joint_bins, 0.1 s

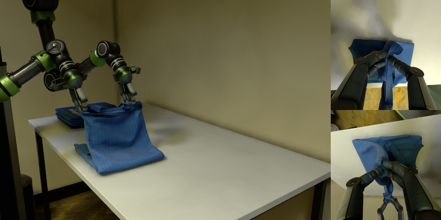R joints -41 -14 136 -47 -102 -103, 376 -89 206, 25 8 -97, -64 77 -9, 0, tips 0 -12 143, 12 2 145, -12 2 145. L joints -22 4 117 11 -75 149, 531 42 206, 24 8 -97, 63 -77 9, 0, tips 0 12 145, 12 -5 147, -12 -6 146. Torso joints 700. Base. Camera 817 -1159 475, -12 96 -24, 99 12 -1

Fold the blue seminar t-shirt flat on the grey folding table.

123 126 124 127 129 136 0 128 128 128 128 128 128 128 128 128 130 123 128 131 133 125 0 128 128 128 128 128 128 128 128 128 128 128 128 128
